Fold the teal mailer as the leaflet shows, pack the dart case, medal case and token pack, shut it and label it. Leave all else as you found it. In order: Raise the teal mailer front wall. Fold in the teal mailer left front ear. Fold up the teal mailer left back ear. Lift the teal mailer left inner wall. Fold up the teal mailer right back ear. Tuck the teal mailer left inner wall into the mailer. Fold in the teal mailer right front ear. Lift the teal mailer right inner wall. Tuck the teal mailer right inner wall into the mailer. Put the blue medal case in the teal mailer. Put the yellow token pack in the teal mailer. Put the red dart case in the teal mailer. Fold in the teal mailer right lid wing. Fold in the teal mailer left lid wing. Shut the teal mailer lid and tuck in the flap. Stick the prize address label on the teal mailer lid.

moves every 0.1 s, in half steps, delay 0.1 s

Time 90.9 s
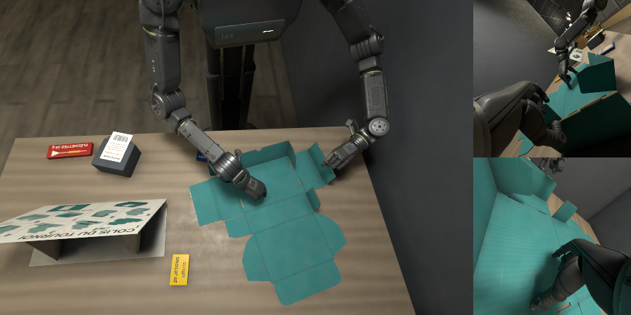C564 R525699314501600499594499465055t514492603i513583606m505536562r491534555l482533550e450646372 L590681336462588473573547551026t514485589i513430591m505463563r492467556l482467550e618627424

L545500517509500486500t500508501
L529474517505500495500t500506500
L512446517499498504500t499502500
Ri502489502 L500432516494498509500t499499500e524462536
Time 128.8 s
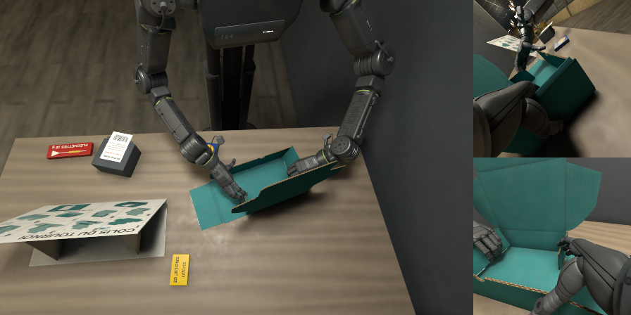C564 R512686323568571519528499404081t515472592i521607592m501609591r489604592l476601575e433646397 L566696334492600498597508523027t513476603i517437605m504438605r490440602l477440592e616624400

Lt501492498i500510498m500505499l500502500
L506502501t501491498i500511498m500505499
Lt501490497i500512498m500506499l500502500
L505500503t501489497i500512498
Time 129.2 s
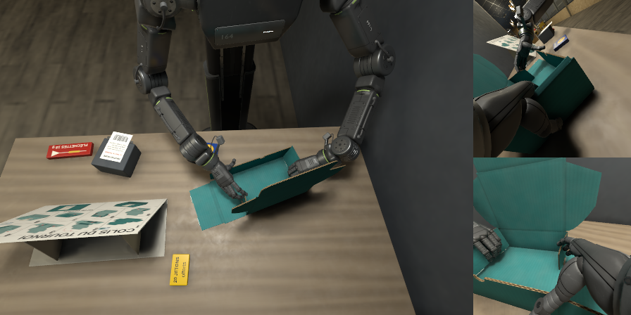C564 R512687323568571519528499404081t515472592i521607592m502609591r489604592l476601575e433646397 L567696334492600499597508523022t513474603i518439605m503440605r490441601l477442592e616624400

L503498503t501489497i500513498m500506499r500501500l500502500
L503498503t501488496i500514497m500507498
Lt501487496i499515497r500501500l500502500
L502498500t501485495i499516496m500507498r500501500
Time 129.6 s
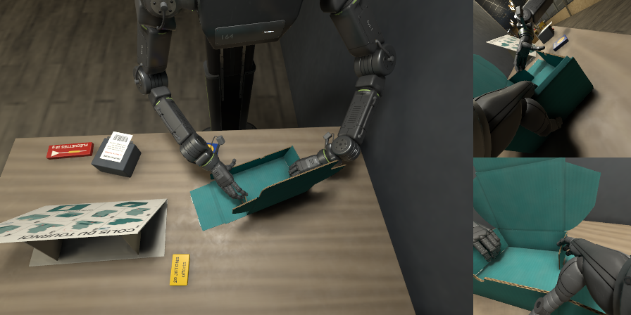C564 R512687323568571519528499404081t515473592i521607592m502609591r489604592l476601575e433646397 L567696334492600499597508523019t513472603i517440606m503442605r490442601l477445592e616624401

Lt501484495m500507498r500501500l500502500
Lt501482493i500517495m500508497r500502500
Lt502481493i500517495l500502500
Lt502481492i500518494m501509497r500502500
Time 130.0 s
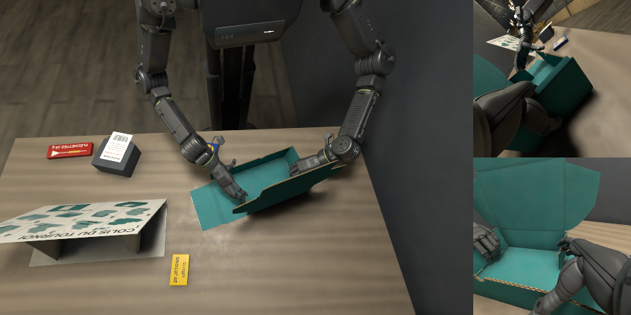C564 R512687323568571519528499404081t515473592i521607592m502609591r489604592l476601575e433646397 L567696334492600499597508523016t513471603i518441606m503443605r490444601l477446592e616624401

Lt502483493i499517495m501508498
Lt501485494i499515495m500507498
Li499515496m500506498r500501500
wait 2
L500498502
L500496502
hold
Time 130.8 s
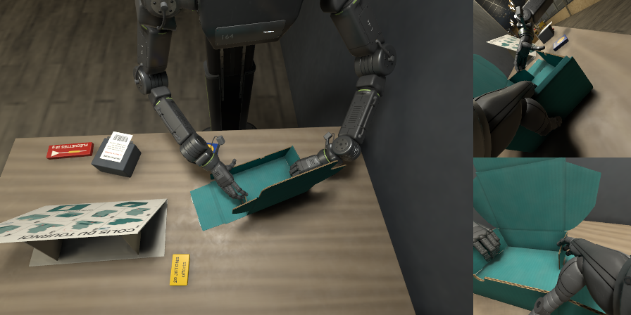C564 R512687323568571519529499404081t515473592i521607592m502609591r489604592l476601575e433646397 L567696334492600499597508523016t513471603i518442606m504444605r490445602l477447592e617623401

L500498502
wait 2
L500500502502500502500t501487496i499513496r500501500
L500500500505498503500t501491497i499512496m500505498
L500500500509496504500t500493498i499511497m500504499
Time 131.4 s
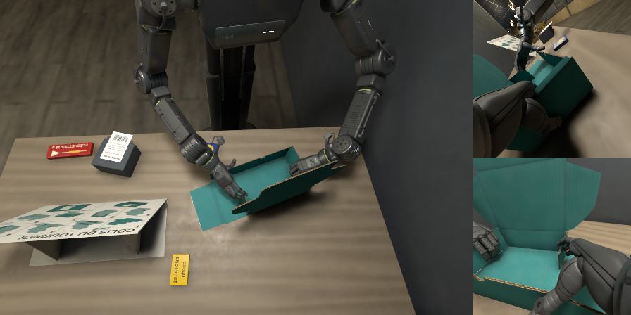C564 R512687323568571519529499404081t515473592i521607592m502609591r489604592l476601575e433646397 L567696334492600499597508523016t513471603i517442606m504444605r490445602l477447592e616624401

L500500500509496504500t500493498i500510497
L500500500509496504500
L500500500509496504500t500496499i500506499m500502499
L500500500510496502500t500499500i500502500m500501500
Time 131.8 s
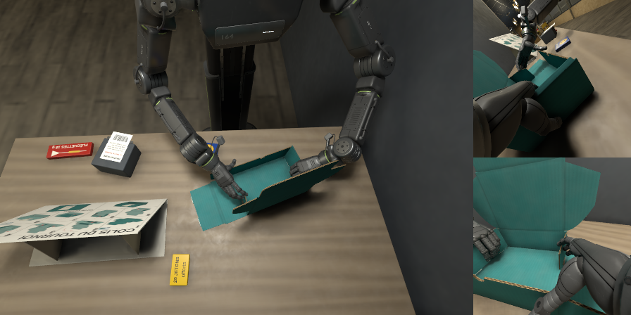C564 R512687323568571519529499404081t515473592i521607592m502609591r489604592l476601575e433646397 L567696334489599504596509526017t513472603i518443605m503444605r490445602l477447592e615624399

L502502500510496502500t501500500i500499500m500499500r500499500l500499500
L502508500508498502500t500501500i500499500m500499500
L500512500505498503500t500499500i500501500m500501500
L500520500i500501500m500501500
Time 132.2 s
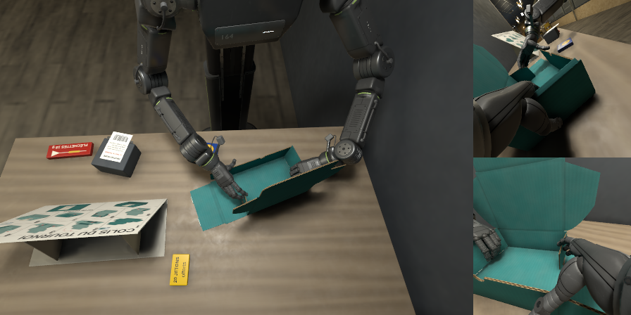C564 R512687323568571519528499404081t515473593i521607592m502610591r489604592l476601575e433646397 L567696334487599509595510528020t513474604i518441606m503442606r490444602l477446592e614624398

L502526502504498501500r500501500
L502526502t500498499i499501499m500501499
Lt500499500i500504499m500502499r500502500l500501500
Rt498501501i497499501m502498502r500499501 Lt500495499i500506499m500503499r500505500
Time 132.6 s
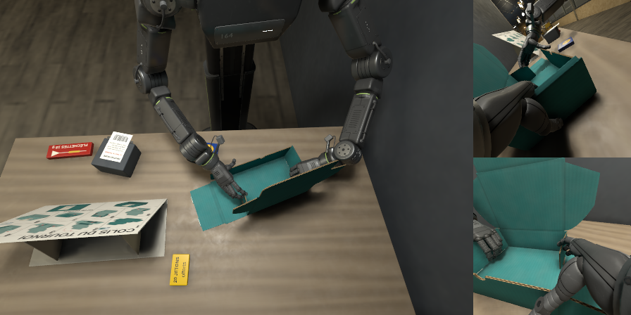C564 R512687323568571519529498404081t514474593i521607592m502610591r489604592l476601575e433646397 L567697334488599508595509529020t513474604i517441606m503442605r490444602l477446592e614625398

Lt500491498i500508499m500504499
Rl500499501 Lt500489497i500507498
Rt499502501i497498501m502497502r500499501
Li500505499m500502500l500501500
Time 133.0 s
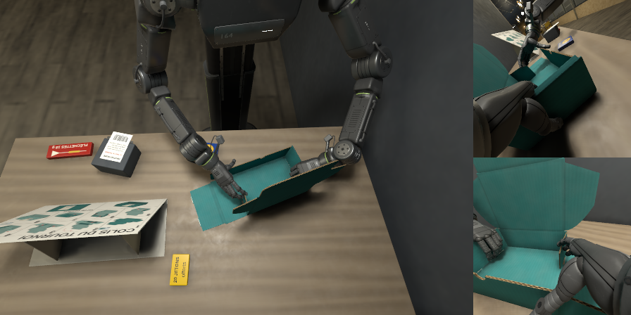C564 R512687323568571519529498404081t514474594i521607592m502610591r489603594l476600576e433646397 L567697334489599507595509529015t513473604i518446605m503446604r490448602l477447592e614625398

Li500505499
Ri497498501 Lt500490497
hold
Lr500501500
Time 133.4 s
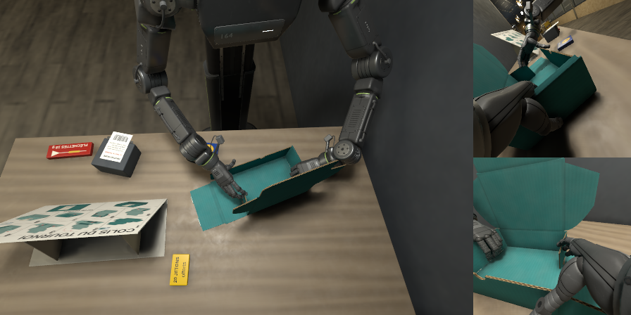C564 R512687323568571519529498404081t514475594i521606593m502610592r489603594l476600576e433646397 L567697334489599507595509529014t514473604i518447605m503447605r490448602l476448592e614625398

hold
hold
Rt499501501i497499501r500501500 L501516504t501482493i499508497m500503498r500503499
Rt499498499i497501499m501499501r500504497l499503497 L501510504t503472488i499514495m500505498r500504499
Rt500495497i497504498m501501500r500507495l499505494 L501502504t503472487i499514495m500505498
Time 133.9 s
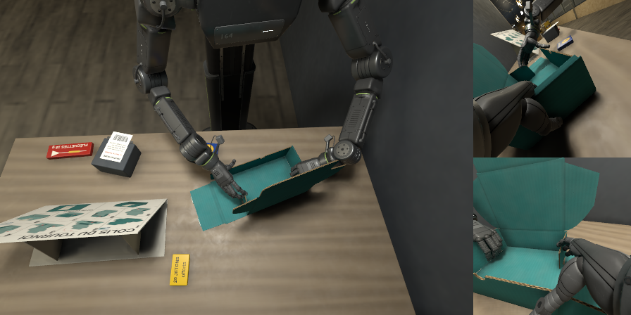C564 R512687323568571519528498404081t514474594i521606593m502609592r489604594l476600576e433646397 L567697334489599508595508529011t513472603i517448604m503448604r489450602l476448592e614625398

Rt500495496i497504497m501501499r500507494 L499498504t503472486i500514495m500505498r500503499l501501500
Rt500496496i497504497m502500499l499503496 L499498504t503471485i500514494m500505498r500503499l501502500
Rt499498497 Lt503472486i500515494m501506498
Ri495502498m502498501
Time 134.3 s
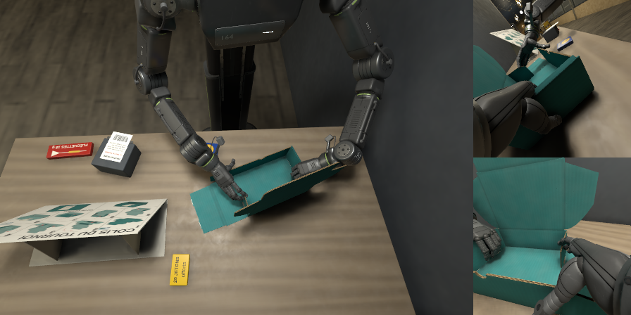C564 R512687323568571519529498404081t513469589i521610590m502613589r489611588l475603572e433646397 L568696334489599509596508528007t514470603i518449604m503450603r489452601l477450592e615624398

Rm503497502 Lr501503499
Ri494501499 L499500504m500504498
Rm504496503
Ri493500499m504495504
hold
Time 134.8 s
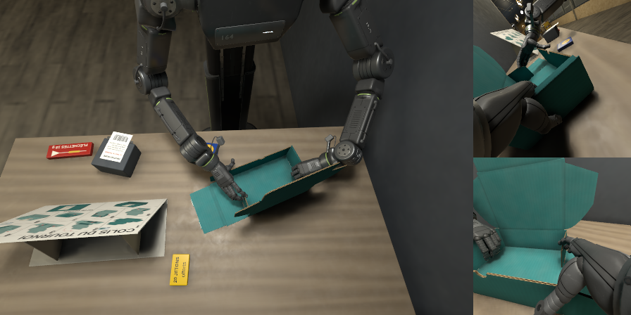C564 R512687323568571519529498404081t513469588i520610590m502613589r489611588l475604572e433646397 L567696334489599510595508529007t514469603i518450604m504451604r490452601l477450592e615624398

Ri492500499m505494504
hold
Ri491500499m505493504
R502500502m506493504 Lt503475488i499512495m500503499r500501500
R502492502i490500498m506492504 Lt502480491i499510496m500502499
R500480502 Lt501483493i499508497m500501499
R499462504i490501498m507492504 Lt501485495i500507498r500501500
R499442504m508493504 Lt501487495i500506498m500501500
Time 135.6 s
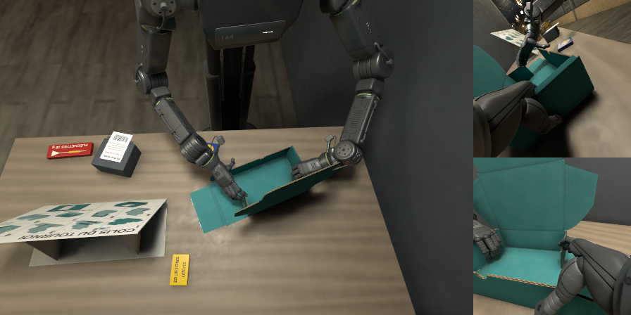C564 R512685323568571519529499404081t513469588i517608590m501610591r489611588l474604571e432646397 L568696334488599510595508529008t514470604i517450605m504450604r490452602l477450592e615624398

R498418508i495503498m506496502 L499508504t500489496i500506498m500500501
R496406507i501501500m500502499 L497516503502496502500t500490496
R496426507i502501500m499504498 L497522505502494502500t500491497i500506498m500501500
Ri503500500 L499526506i500505498
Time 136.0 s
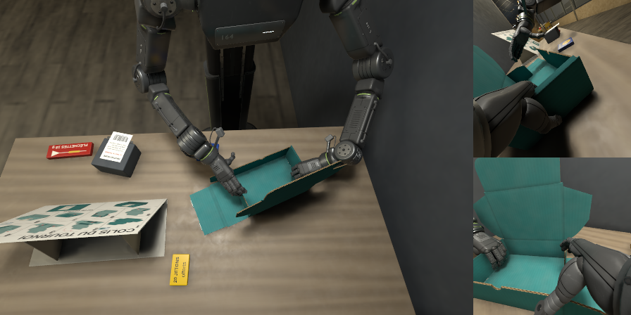C564 R512671324568571519529499404081t513469588i515610589m504608592r489611588l474604571e431646398 L567697334488599509595509530009t513470604i518449605m503449605r490452602l477450592e614625399

Rl500501498 L501526504505496503500i500504499m500500499
Ri502500500 Lt500493498i500502500
Lt500498499i500499500m500499500
Lt500501500i500498500r500499500
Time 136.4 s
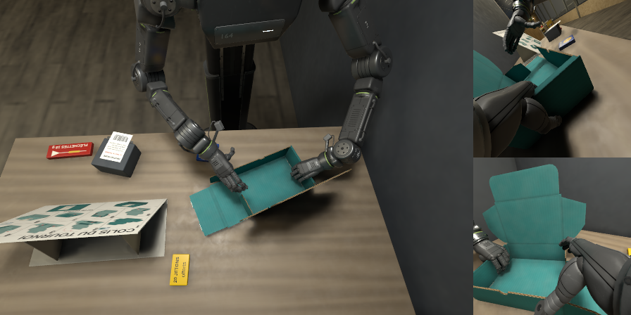C564 R511668324568571519529499404081t513469588i517610590m504610591r489611588l475604572e431646398 L567697334488599507594509532007t513470604i518451605m504450604r490453602l477450592e614625399

Lt500502500i500497500m500498501r500498500l500498500
Lt500502500i500497500r500497500l500497500
R502500498 Lt500502500i500497500m500497500r500496500l500496500
Lt500506500i500494500m500494500r500492500l500493500
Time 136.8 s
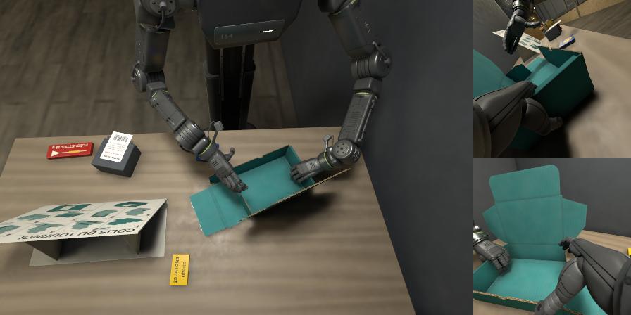C564 R511668324568571519529499404081t513469588i518610589m504610591r489611588l475604572e431646398 L567697334488599507594509531013t513474604i518448605m503448605r490451602l476448592e614625399

Lt499507500r500491500l501492500
Li500496501m500495501
Lt499502501l501496500
hold
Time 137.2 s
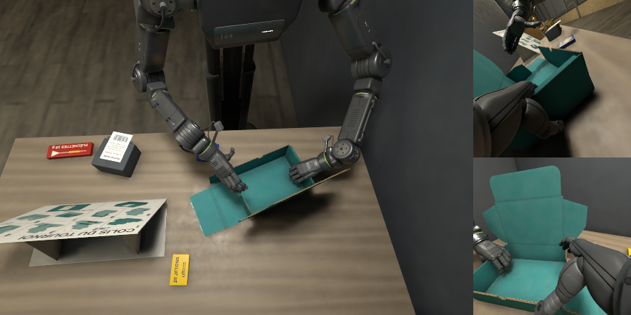C564 R511668324568571519529499404081t513469588i518610589m504610591r489611588l475604571e431646398 L567697334488599507594509531026t513480604i518442605m503442605r490441602l477440592e614625399

hold
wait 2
Lt500501500i500499500m500499500r500499500l500499500
L503524507
L503528507
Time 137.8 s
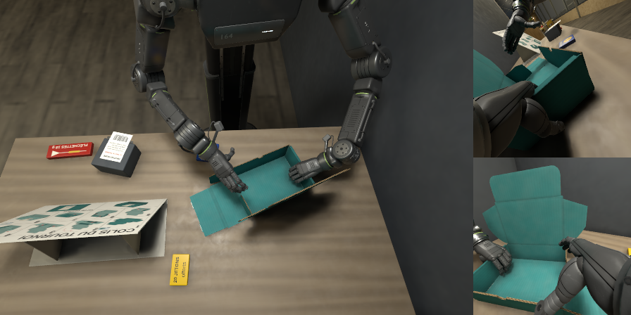C564 R511668324568571519529499404081t513469588i518610589m504610591r489611588l475604571e431646398 L567697334488599507594509531027t512480605i518441606m503441605r490440602l476439592e614625399

hold
L505528507
hold
hold
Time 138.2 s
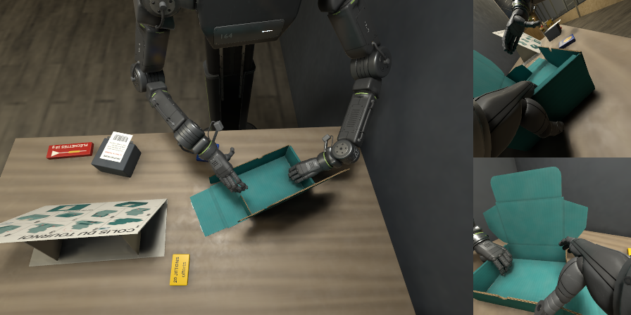C564 R511668324568571519529499404081t513469588i518610589m504610591r489611588l475604571e431646398 L566698334488599507595509531028t512481605i518441606m503440605r490440602l476439592e614625399

hold
hold
R505500497
R507500497
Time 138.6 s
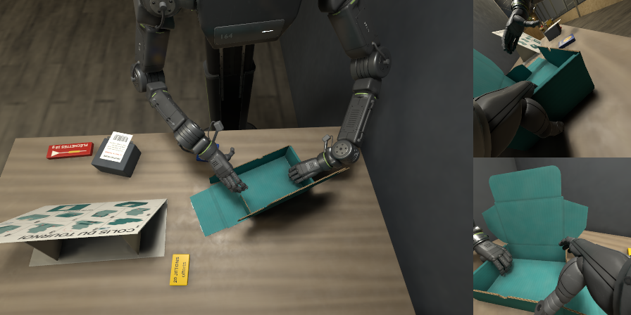C564 R511668324568571519529499404081t513469588i518610589m504610591r489611588l475604571e431646398 L567698334488599507595509531028t512481605i518441606m503440605r490440602l476439592e614625399

hold
hold
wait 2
Rt500502502i499497503m499494503r500499501
Rt501507507i497491508m499467506r500483507l500495505
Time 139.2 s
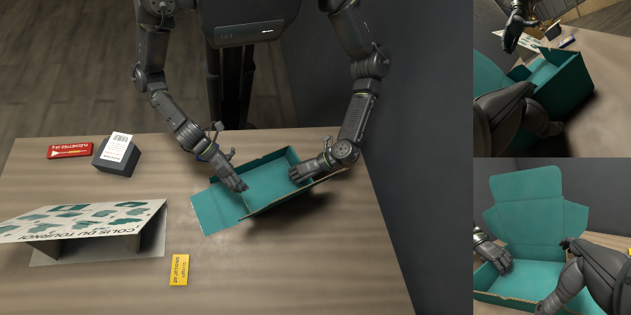C564 R512668324568571519529499404081t512469589i517610590m504609592r489611588l475604571e431646397 L567698334488599507595509531028t512481605i518441606m503440605r490440602l476439592e614625399

Rt501514512i496485512m500438492r500443503l503466517
Rt500517512i496484511m502437472r501430481l506437504
Rt502514508i498486507m503459466r502444461l507436475
Rt500509504l505463464
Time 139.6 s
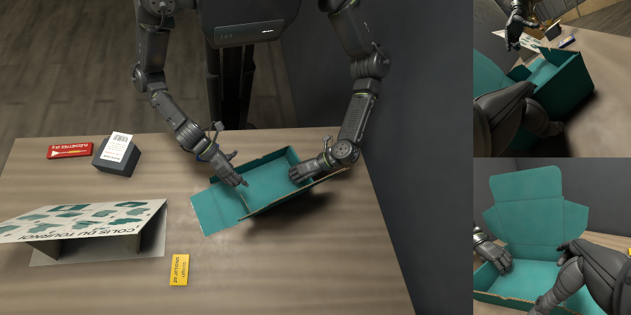C564 R512668324568571519529499404074t513483601i513595601m504544578r490547583l478555586e431646397 L567698334488599507595509531028t512481605i518441606m503440605r490440602l476439592e614625399

Rl502489475
hold
R502500502r501500498l501500498 L505522507
R494500519l501500498 L505512507509498504500
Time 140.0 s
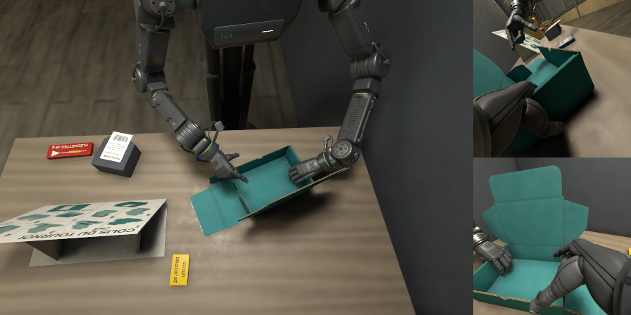C564 R512668324568571519529499404059t513490603i513585605m506536563r491534557l482532553e431646398 L567698334488599507595509531028t512481605i518441606m503440605r490440602l476439592e614625399

R482500541 L505500507507496504500
R474500558l500500498e472484559 L503488507505496503500
R474500562498498500500t500502501i500501500 L501476506500498502500t500499500i500501500m500501500r500501500l501501500
R481502549487492503500 L499466506488504499500
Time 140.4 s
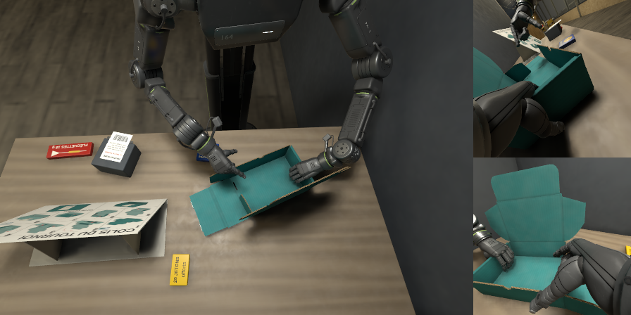C564 R508668332568571519529499404058t513490603i513585605m506536563r492534556l482532551e427644406 L567696335488599508594509533027t512480605i518441606m503441605r490440602l476439592e615625400

R490504535476486507500i500499500l500500499 L499462506477510495500t500496500i500503500m500503500r500502500l501503500
R497504520467482509500t500503501i500497501 L497472505479510495500t500494500i500506500m500505500r500504500l500505500
R501506515465480510500t500509502i500491502m500500499r500500499l500500498 Lt500494500i500506500m500505500r500504500l500505500
R501506513462480512500t499504500i499498500m499500500l500501500 Lt500494500i500506500m500505500r500504500l500505500
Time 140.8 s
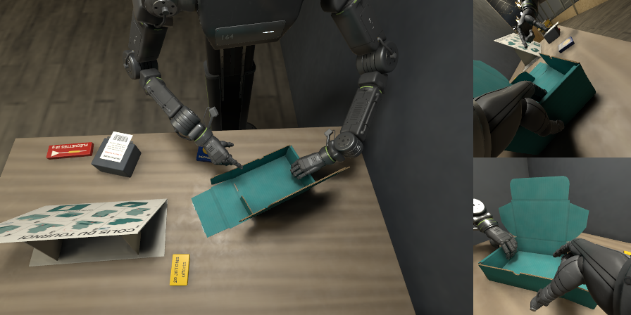C564 R507669336564576514536487408055t513493604i513584606m506536563r492534556l482532550e422641409 L567691335490600498596510528019t512476605i518445606m503444605r490443602l477442592e619622403

R501506513462480512500t500506501i500495501m500500499 Lt500494500i500506500m500505500r500504500l500505500
R501506513463480510500t500514502i500486501m500500498r500500498l500501499 Lt500494500i500506500m500505500r500504500l500505500
R501506515463480510500t500500498i500499497m500500501r500500501l500499500 Lt500494500i500506500m500506500r500504500l500505500
R501508515463480510500t500499496i500502495m500500501l500499500 Lt500499499i500501499m500506500r500504500l500505500
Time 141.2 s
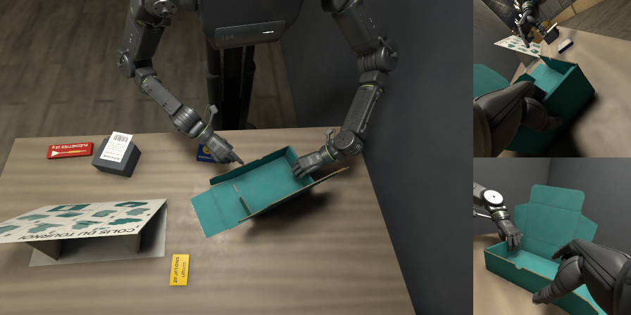C564 R507670338557582504548470418038t513504606i513572607m505536561r492534554l482533549e417638407 L567691335490599497596510527009t513472605i518450606m503450606r490448602l477449592e619622403

R501508515463480510500t500495495i500506493 L500500500500502500500m500506500r500504500l500505500
R501508515463480510500t500501493i500500493 L509500498500508500500t500495499i500504499m500502500r500505500l500506500
R501506515465480510500t500503494i500497494 L517500496500514500500t501482494i499511497m500502498r500509500l500506500
R501506515464480512500t500504493i500496494 L524500493500518500500t503470488i499517494m500505496
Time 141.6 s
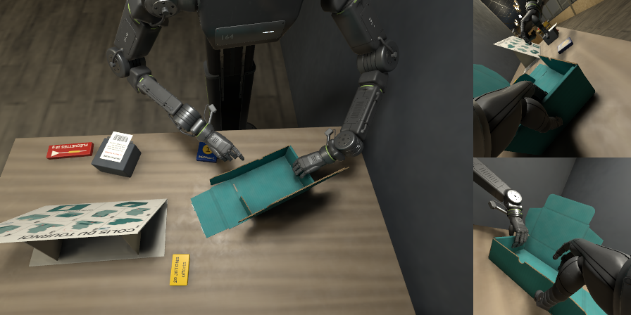C564 R507672339552585491560456433041t513502600i513575599m505536562r492534556l482532550e413635405 L568691334490599498596510525007t513472605i518451606m503454606r490453602l476455592e618622402

R501506515463480510500t499504498i500497500 L526500494500520500500t504464481i498521490m501509494l501502500
R503506513463480510500t500511499i501490499m500500498r500500498l500501499 L527500492500522500500t504466482r501505497e496492474
R501506513465482510500t500503496i500497496m500501500r499500500l501500500 L527500492500522500500i496522490r501506497
R500506508476486507500t500503499i500498499m500501500 L525500491500522500500t502467482
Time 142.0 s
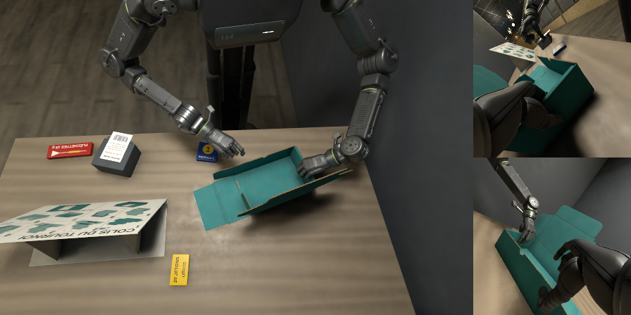C564 R507673341548585478570448451029t513510596i513568596m505536562r492534555l482533549e409633402 L572691333490599499599510513004t514469605i518451606m504454605r489457603l477458592e617621399

Rt500509498i500493498m500500499r500500498l500500499 L524498493500520498500r501505498
R499500504496498501500t500498498i500502498m500500501r501500500l500500501 L517498496500514498500
Rt500501500i500498499m500499500r500500499l500501500
Rt500495497i500505498m500500501r500500501l500500501
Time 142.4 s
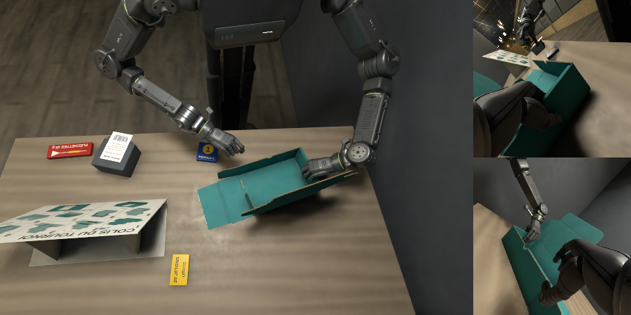C564 R507673342547584473573446459027t513512593i513566593m505537562r492534555l482533550e408632401 L576691332490600500599510502003t514468605i516451606m504454605r490458602l477458592e616621395

Rt500497498i500503499
R500500502
Lt501468483i500523489
hold
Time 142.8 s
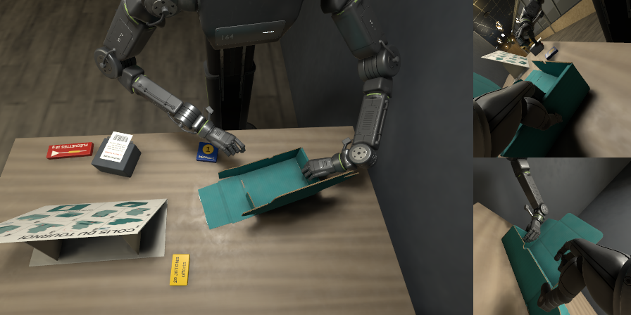C564 R507673342547584473573446459031t513509591i513569592m505537562r492534555l482533550e408632401 L576691332490600500600510502003t514468605i517451606m504454605r490458602l477458592e616621395

R500500502
hold
R497500503
R497500505 Lt500468483m499508496
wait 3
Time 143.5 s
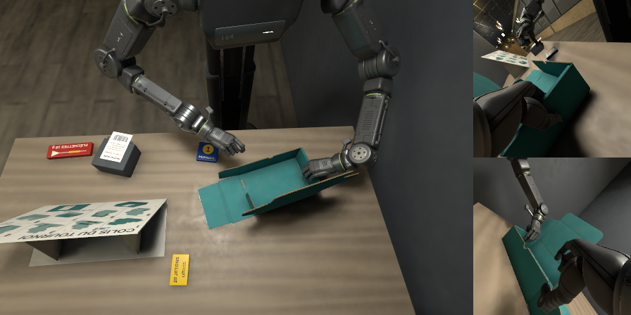C564 R507673342547584473573446459031t513509591i513569592m505537562r492534555l482533550e408632401 L576691332490600500600510502004t514469605i516451606m502454605r490458602l477458592e616621395

Lt500471486i500521491m501506497
Lt499486495i500510497m501503499r500502499
Lt500501500i501500500m500499500r500499500
Li500499500l500499500
Lt500501500i500498500m500498500r500498500l500498500
Lt500501500m500498500r500497500l500497500
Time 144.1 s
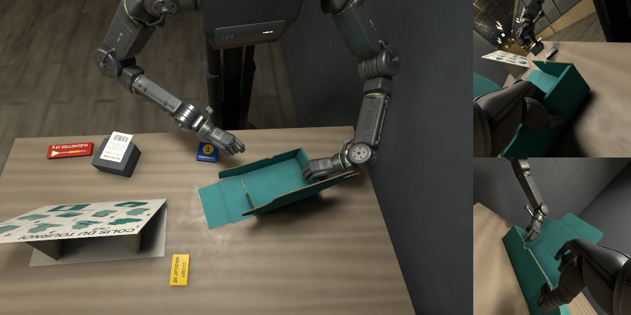C564 R507673342547584473573446459031t513509591i513569592m505537562r492534555l482533550e408632401 L576691332490600500600510502008t514471605i517448607m502453605r490457602l477457592e616621395

Lt500503499i500497499m500496499r500496500l500495500
Lt499509499i500491499m500491500r500486500l500488500
Lt499512499i500489498m501488500r500488500l500486500
Lt499509500i501493499r500492499
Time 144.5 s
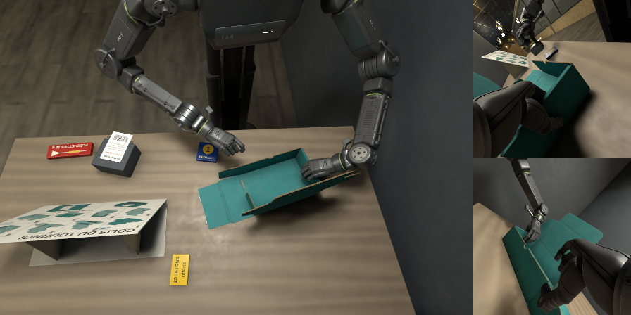C564 R507673342547584473573446459031t513509591i513569592m505537562r492534555l482533550e408632401 L576691332490600500600510502023t513478604i517441606m502444605r490446602l477446592e616621395

Lr500493500l500492500
Lt500501500l500495500
Li500501500l500496500
Lt500499500
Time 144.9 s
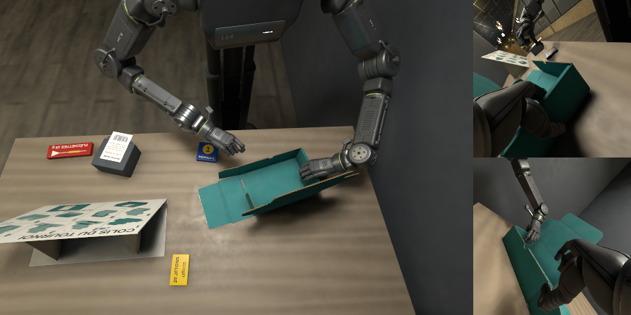C564 R507673342547584473573446459031t513509591i513569592m505537562r492534555l482533550e408632401 L576691332490600500600510502031t513483604i517439605m503439605r490439602l477438592e616621395

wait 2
Lt500501500i500499500m500498500r500498500l500498500
L498482502500496500500t500503500i500497500m500497500r500497500l500497500
L498458502500490500500t500501500i500499500m500499500r500499500l500499500
L498440502498486498500t500505500i500496500m500496500r500496500l500496500
L495434503498484498500t500501500i500499500m500499500r500499500l500499500
